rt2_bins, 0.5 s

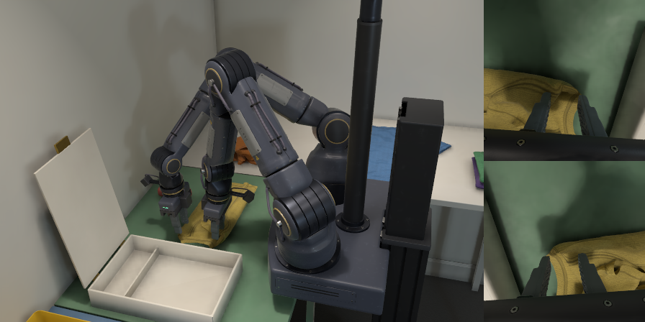R 463 13 50, -7 -6 -100, -3 -100 7, 36. L 348 11 50, 9 -6 -99, 0 100 -6, 35. Base. Camera -115 1131 984, 28 -82 -50, -95 -30 -3

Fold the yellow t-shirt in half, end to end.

0 128 128 109 128 128 128 171 128 127 108 128 128 128 174 128 128 128
